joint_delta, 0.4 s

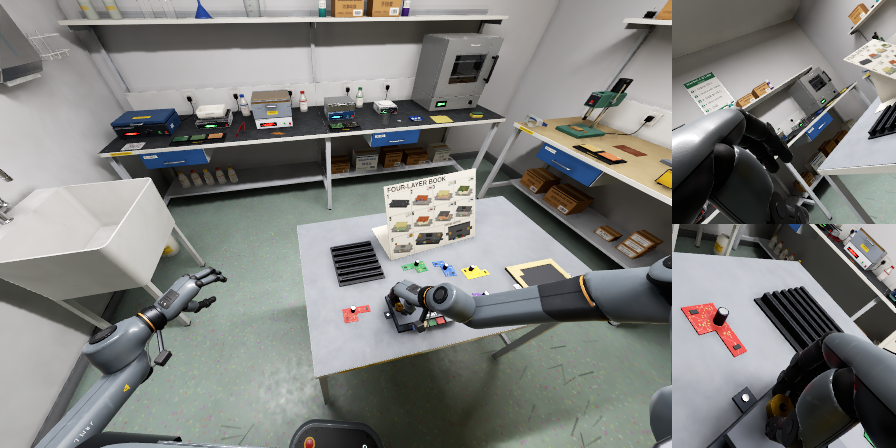R joints 68 65 -125 101 -34 -16 126, 468 -185 53, -1 0 -100, 83 56 0, 18, tips 16 28 123, 25 63 124, 6 62 124, -14 43 56. L joints -35 42 2 102 -33 29 65, 437 361 172, 59 -27 -77, -69 32 -64, 46, tips 17 -15 123, 26 -78 125, 6 -78 125, -13 -40 67. Torso joints 843. Base. Head 3 45. Camera 131 3 751, 71 3 -70, 5 -100 0

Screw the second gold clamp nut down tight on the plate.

R503474479574694303486485t507535485i499484494m500488494r500499500 L502501499498500500501501t500500500i500500500m500500500r500499500 B500500500 E499500
